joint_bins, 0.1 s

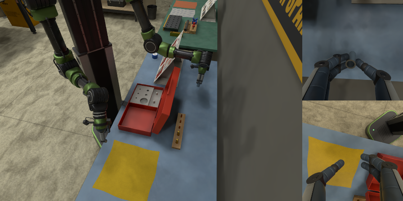R joints -6 -4 106 -24 -70 -141, 498 -220 152, 0 0 -100, -86 52 0, 39, tips 0 -29 145, 12 27 146, -12 27 146. L joints 35 15 73 -38 -89 -88, 435 549 94, 3 -3 -100, -59 80 -4, 13, tips 0 14 145, 12 -16 147, -12 -16 146. Torso joints 835. Base. Camera 1029 -306 947, -55 39 -74, 58 82 0

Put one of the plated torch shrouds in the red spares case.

128 128 128 128 128 128 80 128 128 128 128 128 128 128 128 128 126 123 143 129 128 112 0 128 128 128 128 128 128 128 128 128 128 128 128 128
